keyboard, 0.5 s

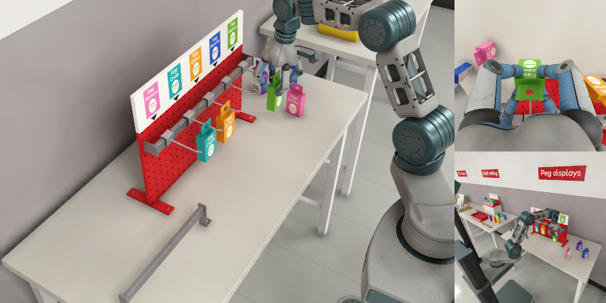R 140 866 1245, -8 100 5, -97 -7 -24, 41, tips 0 -31 156, 30 0 157, 0 29 157, -29 0 157. Base. Camera 1073, 0 67 74, 100 0 0

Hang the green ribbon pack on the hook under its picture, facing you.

> a30 f6 w17 i1 q1 j3 x15
